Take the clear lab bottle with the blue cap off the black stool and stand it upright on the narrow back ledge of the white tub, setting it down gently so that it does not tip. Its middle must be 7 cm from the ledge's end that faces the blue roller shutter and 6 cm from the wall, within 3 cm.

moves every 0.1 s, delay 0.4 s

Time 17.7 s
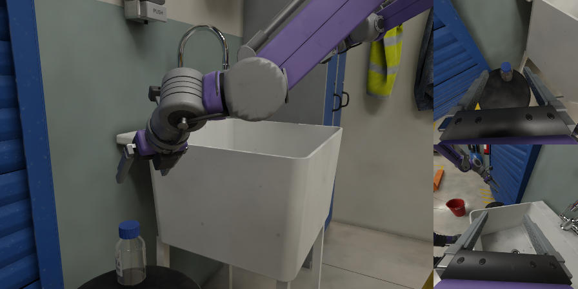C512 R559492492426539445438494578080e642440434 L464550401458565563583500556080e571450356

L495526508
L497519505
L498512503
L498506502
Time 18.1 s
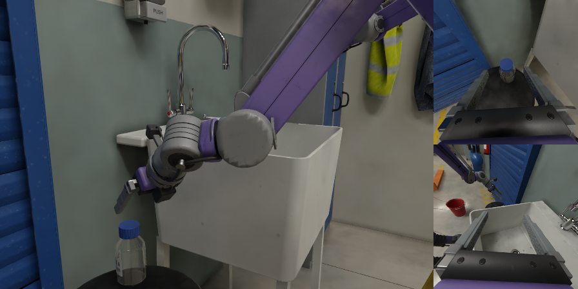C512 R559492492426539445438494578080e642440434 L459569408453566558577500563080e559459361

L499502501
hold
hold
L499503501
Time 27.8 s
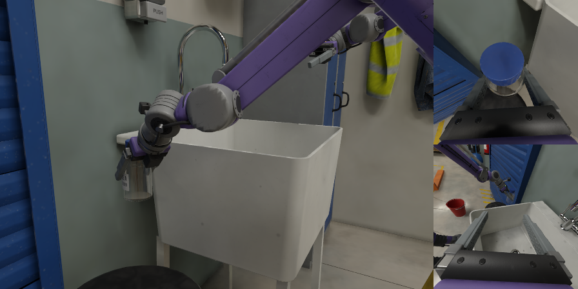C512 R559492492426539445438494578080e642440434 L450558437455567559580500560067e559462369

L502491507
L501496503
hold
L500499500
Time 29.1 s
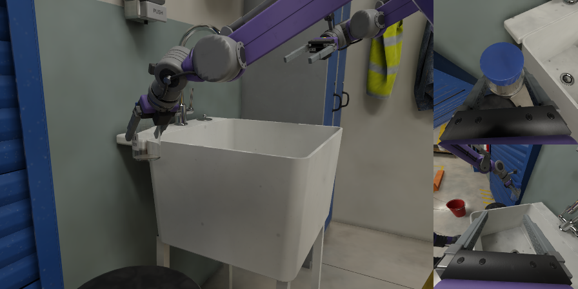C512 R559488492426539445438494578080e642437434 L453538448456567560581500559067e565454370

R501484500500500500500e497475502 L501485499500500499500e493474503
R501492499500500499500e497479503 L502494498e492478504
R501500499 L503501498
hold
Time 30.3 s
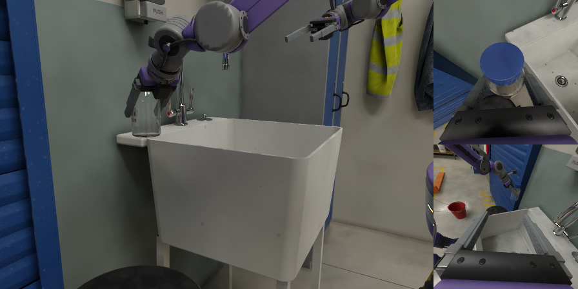C512 R559474493426539445438494579080e640419434 L454525448456567560581500559067e562434372

L486498553
R500500500 L487498555
L487499555
L487501554
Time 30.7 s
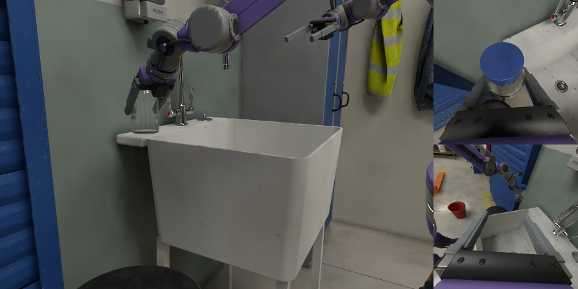C512 R559474492426539445438494579080e640419434 L450524460456567560581500559067e559438376

L487503553
L488506547
L490508540
L493510530
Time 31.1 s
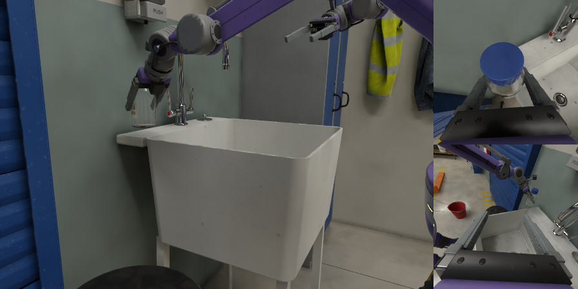C512 R559474492426539445438494579080e640419434 L444524483456567560581500559067e552449387

L495511522
L496509512
L498507506
hold
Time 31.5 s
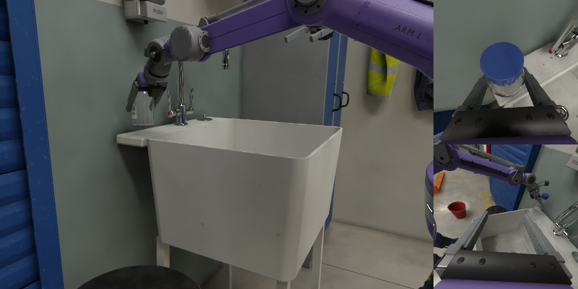C512 R559474493426539445438494579080e640419434 L439528502456567560581500559067e546467398

hold
hold
hold
L500500500
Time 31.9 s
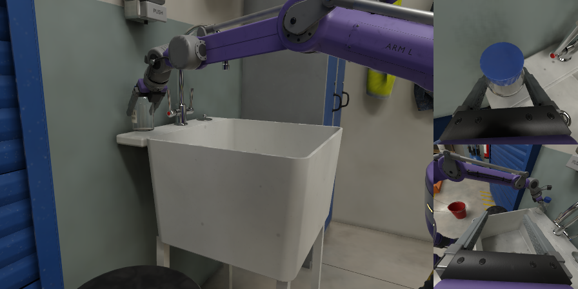C512 R559474492426539445438494579080e640419434 L437532507456567560581500559067e544478402

L500501500
L500502500
L500502500
L500502499
L500503499
L500503500
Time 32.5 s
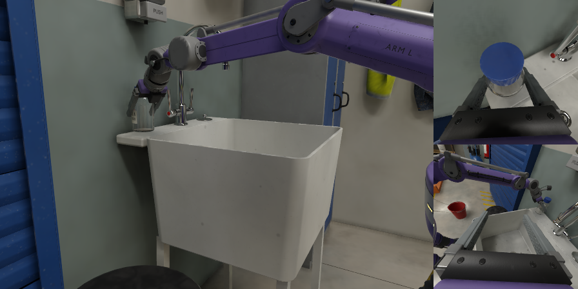C512 R559474492426539445438494579080e640419434 L437532507456567560581500559067e544478402

L501503500
L501503500
L500500500
hold
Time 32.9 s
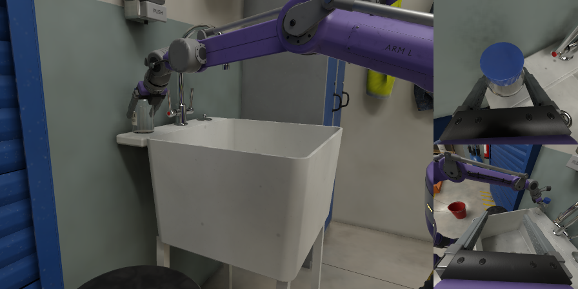C512 R559474492426539445438494579080e640419434 L437533507456567560581500559067e544479402

hold
hold
hold
hold
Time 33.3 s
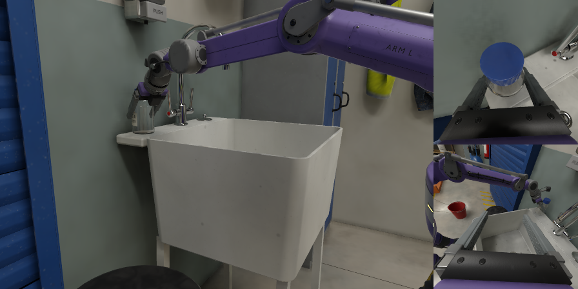C512 R559474492426539445438494579080e640419434 L438534507456567560581500559067e544479403

L500500500500500500513
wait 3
L500499500
L502497498
L504493494
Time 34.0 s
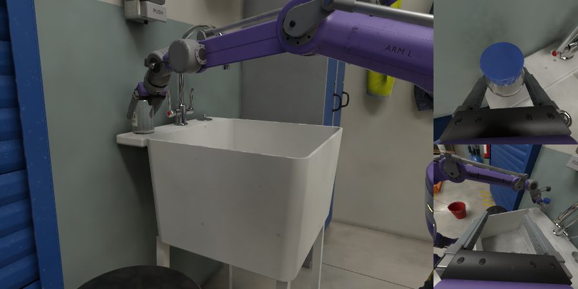C512 R559474492426539445438494579080e640419434 L438534507456567560581500559073e544479403

L508487488
L512481482
L517474476
L520468471
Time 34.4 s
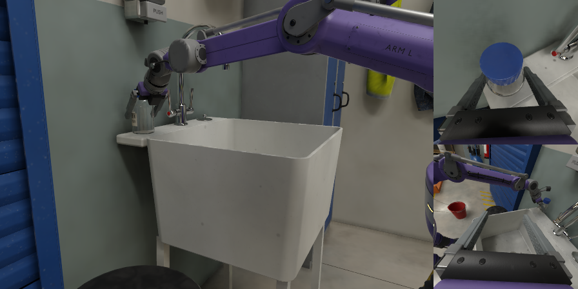C512 R559474492426539445438494579080e640419434 L438533507456567560581500559080e544478402

L522466468
L522467469
L519471474
L514477480
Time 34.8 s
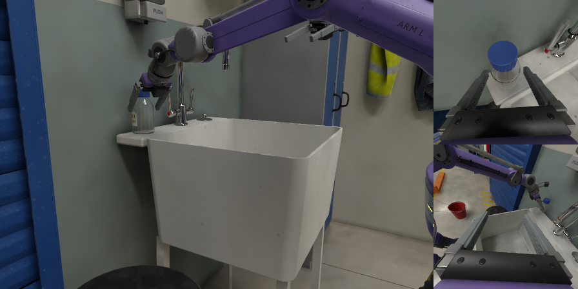C512 R559474492426539445438494578080e640419434 L443525500456567560581500559080e549462397

L509485486
L505491491
L503496496
hold
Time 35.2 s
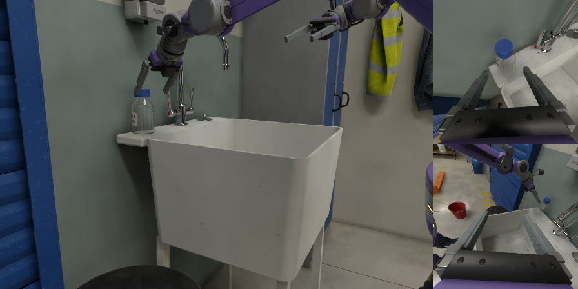C512 R559474492426539445438494578080e640419434 L451513488456567560581500559080e558444387

hold
hold
hold
hold
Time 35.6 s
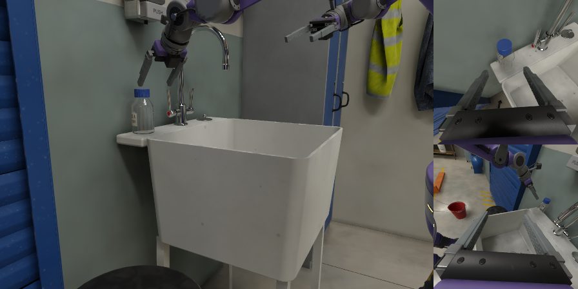C512 R559474492426539445438494578080e640419434 L455507483456567560581500559080e562439383

hold
hold
hold
hold
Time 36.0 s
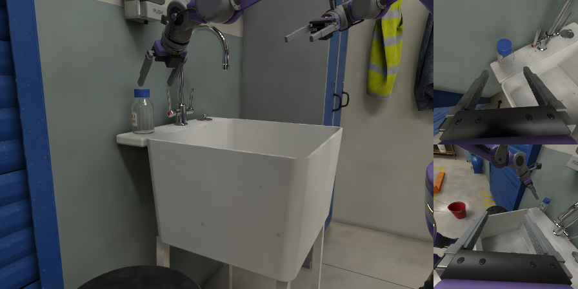C512 R559474492426539445438494578080e640419434 L455507483456567560581500559080e562439383

hold
hold
hold
hold
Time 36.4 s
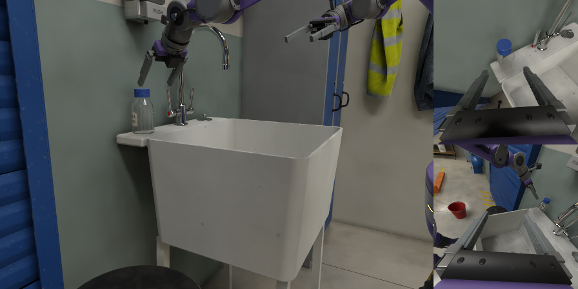C512 R559474492426539445438494579080e640419434 L455507483456567560581500559080e562439383

done
